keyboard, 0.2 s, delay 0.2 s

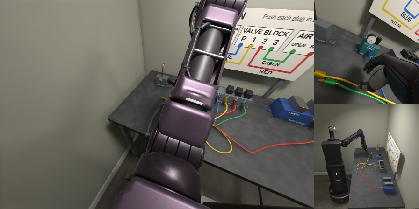R 152 462 476, -15 98 12, 74 3 67, 29, tips 13 18 104, 20 60 105, 5 60 105, -9 34 56, -18 32 50. Base. Head -71 48. Camera 533, 0 74 67, 100 0 0

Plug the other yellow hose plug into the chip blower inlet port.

> a8 f3 w2 q3 l1 x1
